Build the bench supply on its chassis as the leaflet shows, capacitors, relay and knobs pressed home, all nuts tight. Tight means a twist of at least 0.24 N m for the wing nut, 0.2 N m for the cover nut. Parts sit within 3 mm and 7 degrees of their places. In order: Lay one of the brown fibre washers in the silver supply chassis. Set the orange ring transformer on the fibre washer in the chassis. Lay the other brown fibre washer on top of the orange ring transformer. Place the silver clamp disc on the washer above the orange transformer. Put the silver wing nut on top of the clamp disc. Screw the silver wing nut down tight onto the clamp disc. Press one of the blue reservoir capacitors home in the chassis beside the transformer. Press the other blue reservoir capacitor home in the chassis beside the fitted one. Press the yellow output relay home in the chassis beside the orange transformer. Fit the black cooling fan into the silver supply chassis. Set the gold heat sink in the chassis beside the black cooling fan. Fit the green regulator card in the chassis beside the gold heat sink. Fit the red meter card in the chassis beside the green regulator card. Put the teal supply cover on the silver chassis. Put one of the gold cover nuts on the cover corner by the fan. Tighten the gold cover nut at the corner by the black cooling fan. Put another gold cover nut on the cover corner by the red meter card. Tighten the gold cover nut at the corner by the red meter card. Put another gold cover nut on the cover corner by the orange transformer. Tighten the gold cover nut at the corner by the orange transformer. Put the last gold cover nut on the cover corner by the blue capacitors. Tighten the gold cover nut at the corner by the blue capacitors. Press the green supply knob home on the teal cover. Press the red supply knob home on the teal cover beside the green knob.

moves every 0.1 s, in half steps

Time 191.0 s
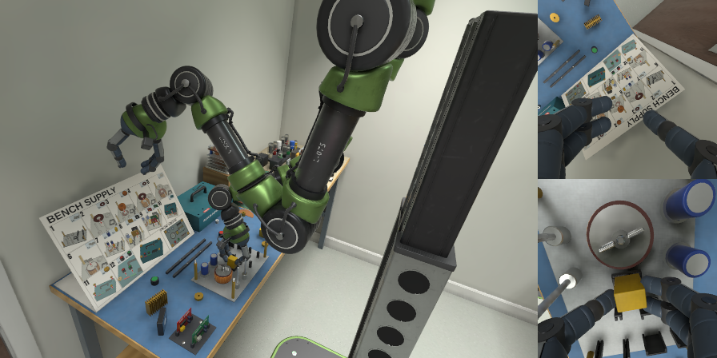C527 R486678441495600504413494549020t500484643i512521646m488521646e550584462 L429579407465593512411471463031t500525645i512477646m488477646e521589376

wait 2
Rt500517492i500485495m500485495
Rt500499500i500499500m500500501
Rt500499500i500501500m500501500
Rt500498500i500503500m500503500
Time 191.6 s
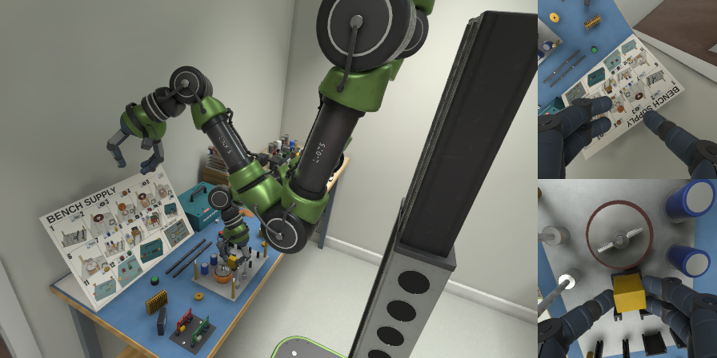C527 R486678441495600504413494549024t500481643i512522646m488522646e550584462 L429579407465593512411471463031t500525645i512477646m488477646e521589376

Rt500497500i500504500m500503500
Rt500494501i500505500m500504500
Rt500492502m500504500
hold
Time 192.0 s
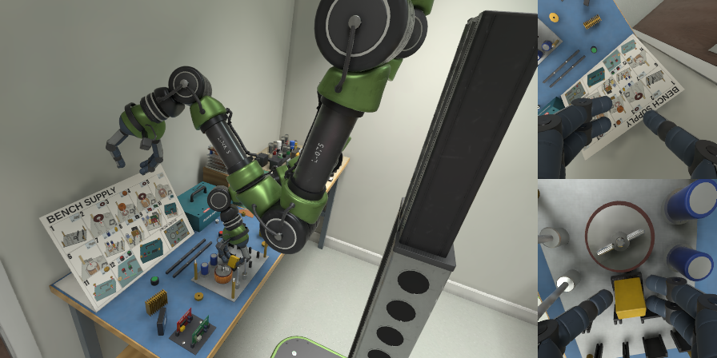C527 R486679441496600504413494548034t500476644i512527646m488526646e550584462 L428579406465593512411471463031t500525645i512477646m488477646e521589376

hold
R502500501t500498501i500500501
R502492501
R502478501
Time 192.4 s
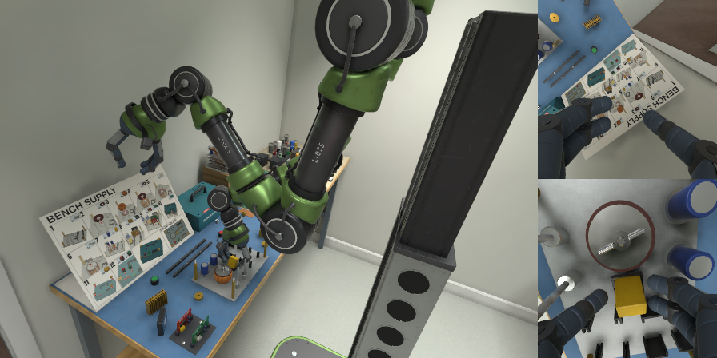C527 R486679441496600504413494548039t500471645i512528647m488528646e550584462 L428579406465593512411471463031t500525645i512477646m488477646e521589376

R501464503
R498454503500504500500
R490460510500510500500
R480474519499520502500
